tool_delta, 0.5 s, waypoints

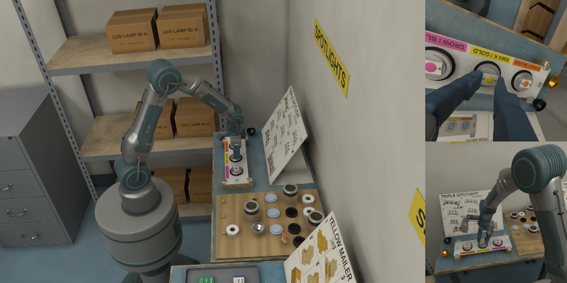R 1 1114 1407, -1 97 25, 1 -25 97, 28. Base. Camera 1183, -6 60 80, 99 10 0

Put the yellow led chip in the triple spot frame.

R501498501500500500498 B500500500
